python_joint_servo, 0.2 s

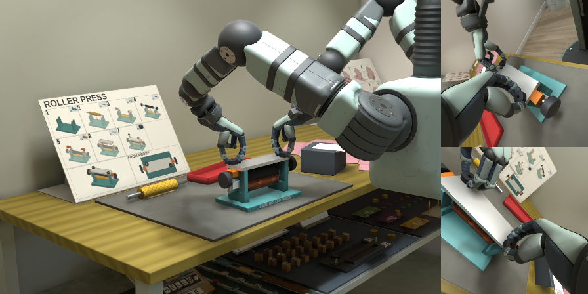R joints 147 3 44 123 46 3 26, 462 -67 127, 0 0 -100, 99 -12 0, 17, tips 14 25 104, 20 55 105, 5 56 105, -8 34 52. L joints 126 14 25 78 -15 -61 -90, 519 78 126, 0 0 -100, 33 94 0, 18, tips 11 -25 103, 20 -56 105, 6 -55 105, -8 -34 54. Torso joints 670. Base. Camera -460 1219 493, 65 -73 -22, -75 -66 -2
right.servo_j([2.565, 0.044, 0.774, 2.149, 0.806, 0.048, 0.455])
right.gripper.move(0.017)
right.move_thumb(0.014, 0.025, 0.104)
right.move_index(0.020, 0.055, 0.105)
right.move_middle(0.005, 0.056, 0.105)
right.move_ring(-0.008, 0.034, 0.052)
left.servo_j([2.202, 0.250, 0.445, 1.360, -0.255, -1.059, -1.570])
left.gripper.move(0.018)
left.move_thumb(0.011, -0.025, 0.103)
left.move_index(0.020, -0.056, 0.105)
left.move_middle(0.006, -0.055, 0.105)
left.move_ring(-0.008, -0.034, 0.054)
torso.move(0.670)
base.move(0.000, 0.000, 0.000)

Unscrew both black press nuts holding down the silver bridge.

right.servo_j([2.571, 0.239, 0.649, 2.195, 0.486, 0.139, -0.150])
right.gripper.move(0.002)
right.move_thumb(0.013, 0.039, 0.100)
right.move_index(0.019, 0.047, 0.103)
right.move_middle(0.005, 0.048, 0.102)
right.move_ring(-0.008, 0.034, 0.051)
left.servo_j([2.316, 0.351, 0.483, 1.623, -0.060, -0.672, -1.329])
left.gripper.move(0.003)
left.move_thumb(0.015, -0.039, 0.099)
left.move_index(0.019, -0.049, 0.103)
left.move_middle(0.004, -0.048, 0.102)
left.move_ring(-0.008, -0.034, 0.052)
